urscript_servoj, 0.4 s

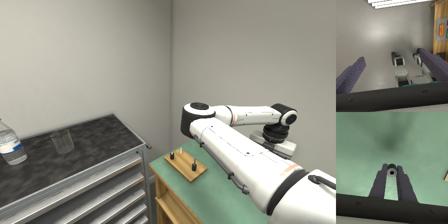R joints 89 14 94 105 91 86 -31, 217 -605 101, -1 0 -100, -100 -4 1, 20. L joints 125 39 -99 102 -61 98 -117, 409 163 316, 0 0 -100, 0 -100 0, 128. Torso joints 409. Base. Head -40 25. Camera 141 -59 561, 70 -58 -42, -64 -77 0
servoj([1.5613, 0.2398, 1.6406, 1.8363, 1.5900, 1.5068, -0.5463]) # right
rq_move(214) # right
servoj([2.1815, 0.6757, -1.7249, 1.7821, -1.0596, 1.7017, -2.0370]) # left
rq_move(0) # left
set_torso([0.409])
set_base([0.000, 0.000, 0.0000])
set_head([-0.6958, 0.4373])

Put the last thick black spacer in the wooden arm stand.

servoj([1.5787, 0.0458, 1.6180, 1.6643, 1.5642, 1.5282, -0.1638]) # right
rq_move(254) # right
servoj([2.1877, 0.6722, -1.7207, 1.7718, -1.0527, 1.7105, -2.0402]) # left
set_torso([0.404])
set_base([0.000, 0.000, -0.0002])
